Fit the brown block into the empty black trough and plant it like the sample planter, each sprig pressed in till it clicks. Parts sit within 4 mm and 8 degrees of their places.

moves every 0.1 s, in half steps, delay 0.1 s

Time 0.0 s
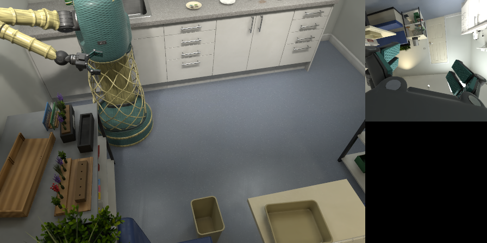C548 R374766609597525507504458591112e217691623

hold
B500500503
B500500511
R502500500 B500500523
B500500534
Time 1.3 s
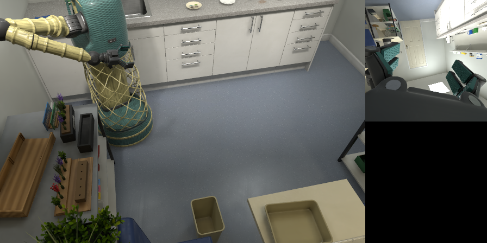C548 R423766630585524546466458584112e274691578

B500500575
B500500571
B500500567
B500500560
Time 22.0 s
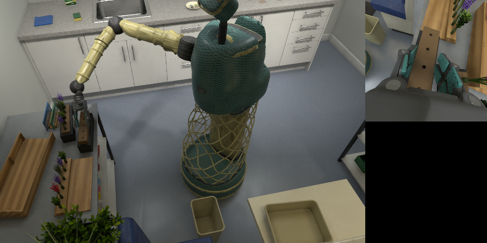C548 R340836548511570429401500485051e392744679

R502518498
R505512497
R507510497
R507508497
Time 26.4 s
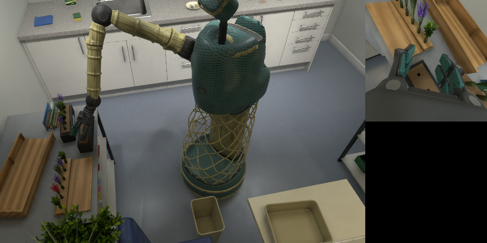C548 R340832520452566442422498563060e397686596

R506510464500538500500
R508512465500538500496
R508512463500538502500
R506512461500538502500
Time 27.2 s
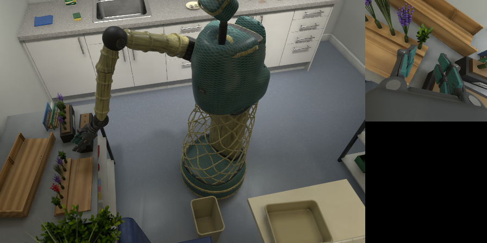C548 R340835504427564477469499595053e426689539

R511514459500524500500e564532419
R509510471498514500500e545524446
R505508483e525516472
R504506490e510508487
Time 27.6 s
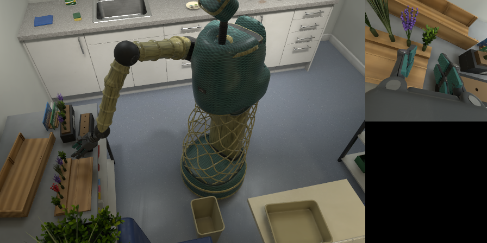C548 R341838496424563488485500599053e436694526

R503502494e503502496
hold
hold
hold
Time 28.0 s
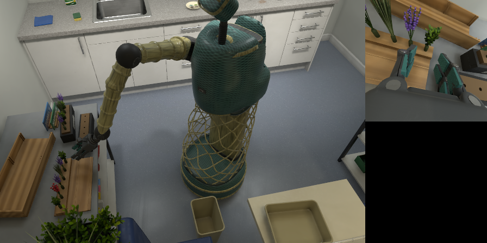C548 R342838495424564488485500599053e437695526

hold
R500502502
R499502504
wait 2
R500498498
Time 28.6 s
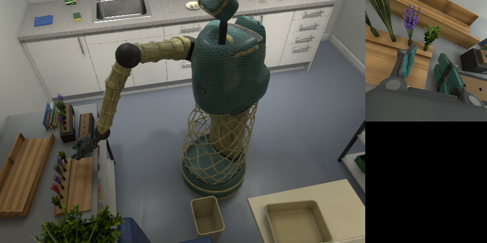C548 R342838496424564488484500599053e436695526

hold
R494502497
R479510495
R461518494500500498500
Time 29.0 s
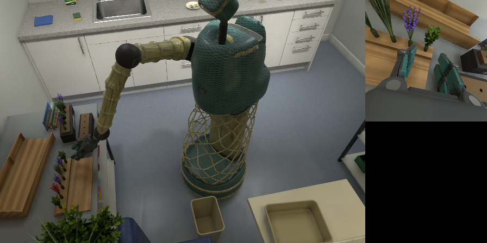C548 R340839495424564488485500599053e435697526

R447522491
R443520491
R453514490
R469510493
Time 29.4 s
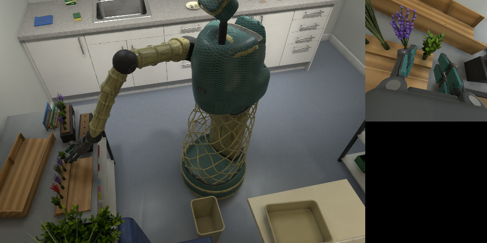C548 R328844493424564489485500599053e431705525

R486502498
R498500500
hold
R502500500500500500479
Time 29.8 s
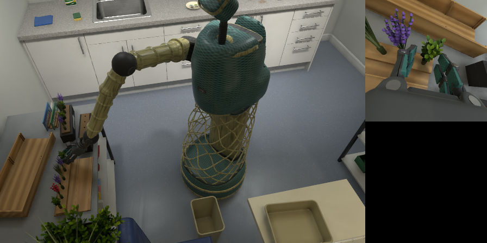C548 R326844493424564488485500599053e430706525

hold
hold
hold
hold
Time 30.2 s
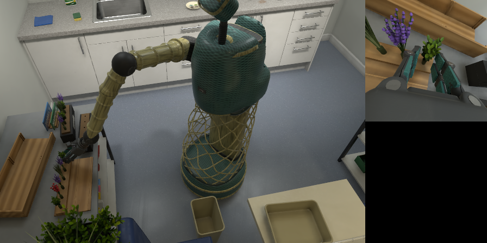C548 R326844493424564488485500599034e430706525

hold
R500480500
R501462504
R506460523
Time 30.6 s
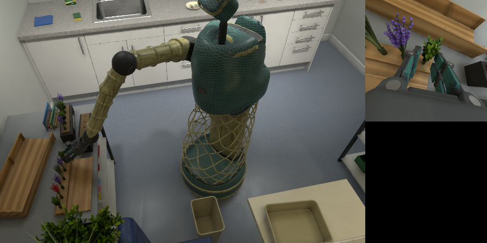C548 R326840493424564488484500599035e431703526

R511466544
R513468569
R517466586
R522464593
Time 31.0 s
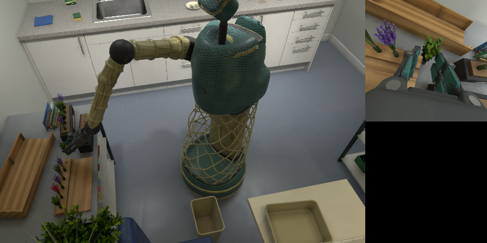C548 R329833507424564488485500599035e427690537

R523466595
R521468597e471446582
R521472597e472452585
R521478599
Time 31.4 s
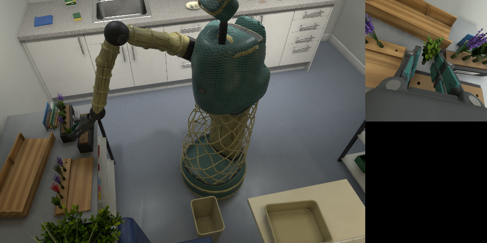C548 R335826528424564488484500599034e420678555

R523484599
R523492599
R521498595
R517502582500502500500
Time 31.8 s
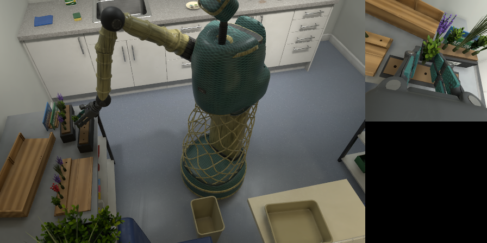C548 R340824550424564488484500599034e415672573

R514504565
R509504544
R507502530
R505502519
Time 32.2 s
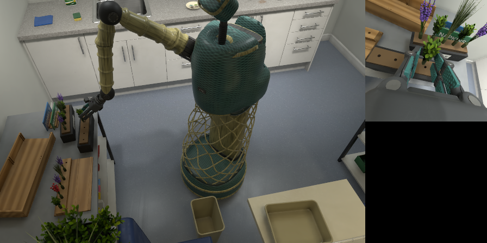C548 R342825561424564489485500599035e411671582

R502500511
hold
R500498498
hold
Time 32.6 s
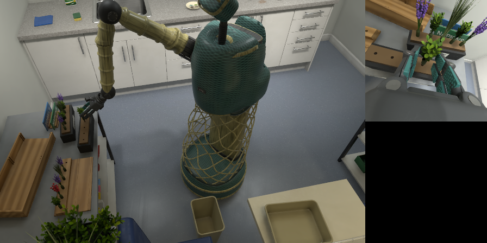C548 R343825562424564489485500599039e411671583

hold
hold
R500506500
R502512500
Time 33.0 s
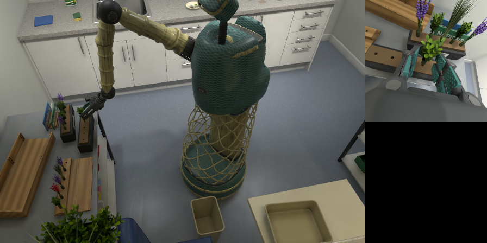C548 R343826562424564489485500599041e411671583

R502516500
R500518500
R500520500
R500520498
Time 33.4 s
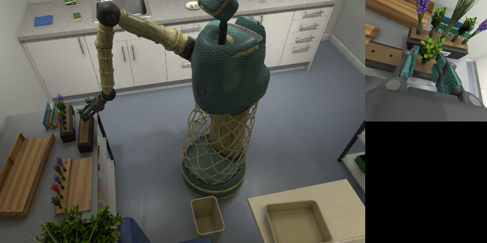C548 R342830562424564489485500599041e408675582

R500522498
R498522498
R496530499
R492536499
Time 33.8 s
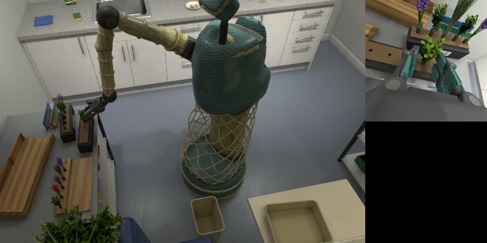C548 R342831563422562489486500599041e406678581

R492536497
R494536497
hold
hold
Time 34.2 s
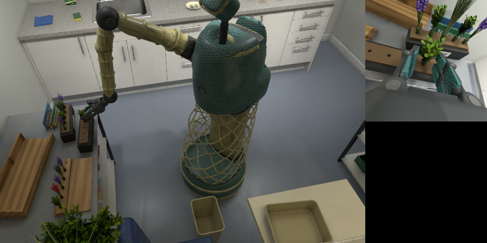C548 R342832563421560489486500599041e406679581

R498516498
R502500498502498488510
R504498499501498492506
R502494498
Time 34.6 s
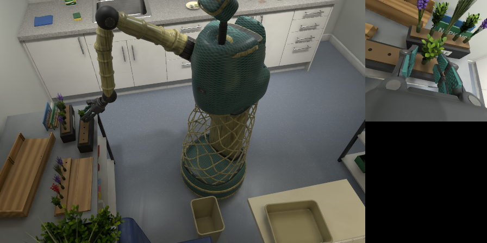C548 R342832562423563488485500599051e407677581

R502492500
R502496502500500498500
hold
hold
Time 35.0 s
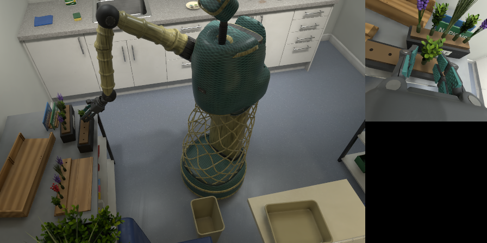C548 R343831563424564489485500599048e407676582

hold
R500498498
R504500499
R518502501
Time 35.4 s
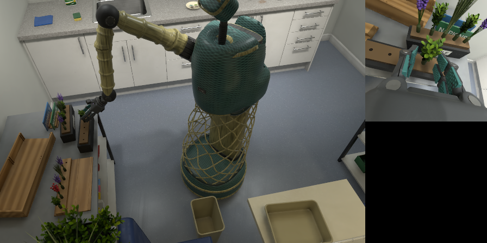C548 R343831563424564489485500599048e407676582

R534502501
R544498491
R549496475
R547492449e527490456
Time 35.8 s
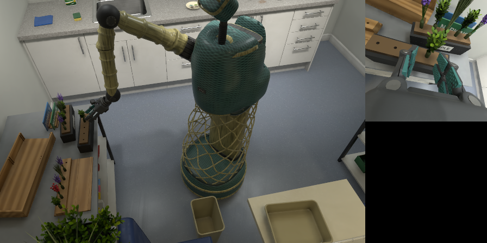C548 R352831560424564488485500599048e410675578

R545486424500500500503e538488439
R539482409e551486425
R532482402500500500505e555488422
R522482398e559492422
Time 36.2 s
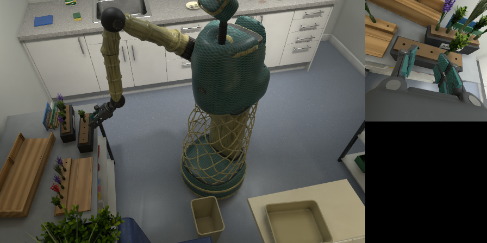C548 R360827541424564489485500599053e420672563

R517484393e561494425
R513484391e562498429
R511484392e562502431
R509486394500498500500e559506433
